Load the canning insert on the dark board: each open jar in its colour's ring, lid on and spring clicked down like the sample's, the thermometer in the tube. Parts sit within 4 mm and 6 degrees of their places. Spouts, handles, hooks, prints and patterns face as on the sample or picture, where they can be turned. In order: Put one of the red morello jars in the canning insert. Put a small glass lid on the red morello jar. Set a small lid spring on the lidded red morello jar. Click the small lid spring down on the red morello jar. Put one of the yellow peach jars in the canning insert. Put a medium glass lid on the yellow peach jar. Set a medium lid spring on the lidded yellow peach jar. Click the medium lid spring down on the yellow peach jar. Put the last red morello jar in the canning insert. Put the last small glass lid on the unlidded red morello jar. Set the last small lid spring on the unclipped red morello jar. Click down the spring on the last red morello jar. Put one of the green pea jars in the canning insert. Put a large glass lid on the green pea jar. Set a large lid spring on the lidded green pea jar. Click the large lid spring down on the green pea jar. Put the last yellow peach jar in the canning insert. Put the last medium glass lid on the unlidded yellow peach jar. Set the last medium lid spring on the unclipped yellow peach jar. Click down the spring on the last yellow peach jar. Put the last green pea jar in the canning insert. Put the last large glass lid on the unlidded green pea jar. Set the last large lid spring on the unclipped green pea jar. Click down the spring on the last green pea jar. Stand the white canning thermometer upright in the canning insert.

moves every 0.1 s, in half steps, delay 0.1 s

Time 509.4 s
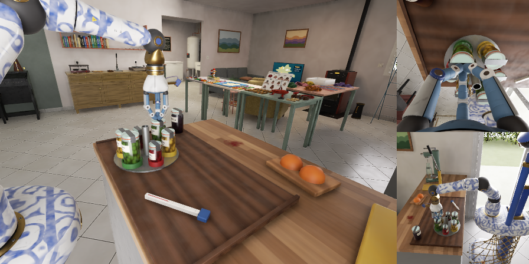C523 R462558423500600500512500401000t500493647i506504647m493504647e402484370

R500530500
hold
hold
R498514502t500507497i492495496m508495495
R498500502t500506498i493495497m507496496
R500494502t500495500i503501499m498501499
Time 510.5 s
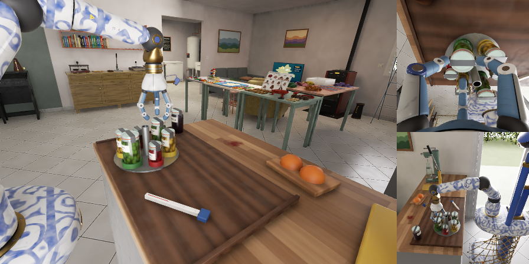C523 R461557422499600500512500401068t500458647i537521647m464521647e401483369

R492498494i503502500
R492500492m498501500
R492500492t500499500
R492500494
R494502496
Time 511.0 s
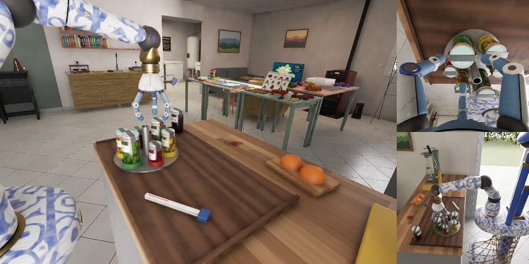C523 R459557420499600500512500401077t500454646i540523647m460523646e399481367

R498508500
R500520500e494510510
R500530500t500503500i498499500m502499500
R500524500t500505500i496497500m504497500
R500512498t500501500i499499500m501499500
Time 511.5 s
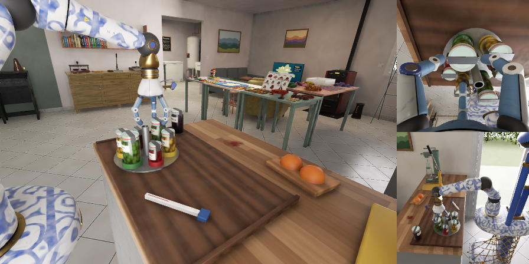C523 R458561420499600500512500401075t500455647i539523647m461523646e398482368

R500504498t500502500i497498500m503498500
R500500500t500502500i497498500m503498500
R500492500
R500488500t500503500i497498500m503499500
R500490500m502499500
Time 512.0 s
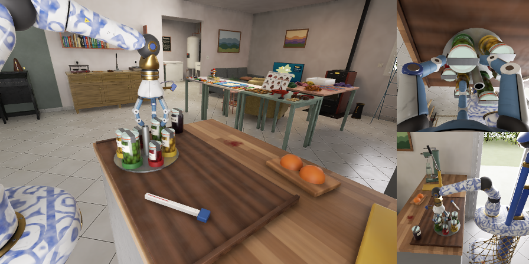C523 R458561420499600500512500401067t500457647i536521647m465520646e398483369

Rt500503499i497498499m502499499
hold
Rt500502500
Rt500501500i499498500m499500501
R500496500i500499500m499500500
R500492500t500499500i501500500
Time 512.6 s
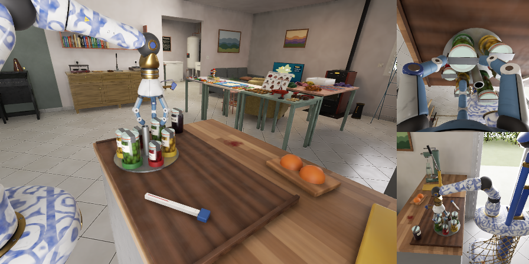C523 R458561420499600500512500401065t500458647i536521647m466519646e399482368

R500488500i501501500m499501500
R500482498t500498500i502501500m498502500
R500472498t500496500i504502500m495504500
R500462500m494503501
R500464500
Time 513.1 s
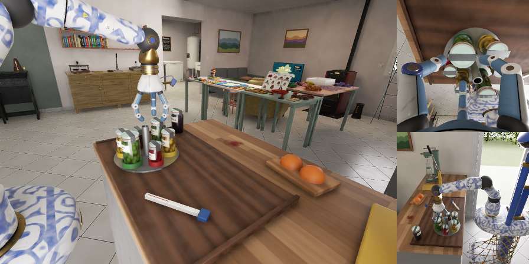C523 R458556420499600500512500401070t500456647i538522647m464521646e399481367

R500476500
R502488500m499501500
hold
hold
hold
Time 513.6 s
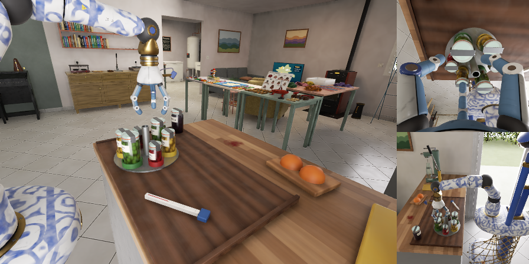C523 R458551420499600500512500401077t500454647i540524647m460523647e399480366

B499500500
B491499500
B478497500
B463495500
B452493500
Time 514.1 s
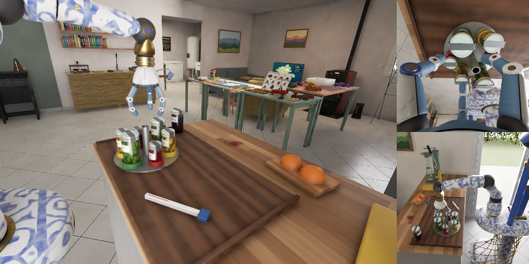C523 R454551416499600500512500401077t500454647i540524647m460523647e396480363

B447493500
B448493500
B453494500
R500500500 B463495500
B477497500
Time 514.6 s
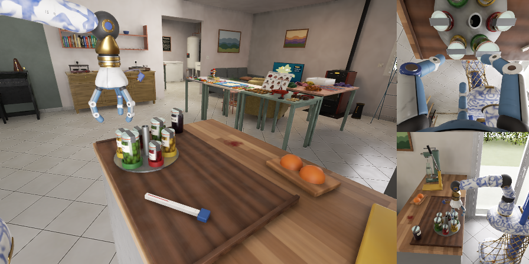C523 R433551396500600500512500401077t500454647i540524647m460523647e376480344

hold
hold
hold
hold
hold
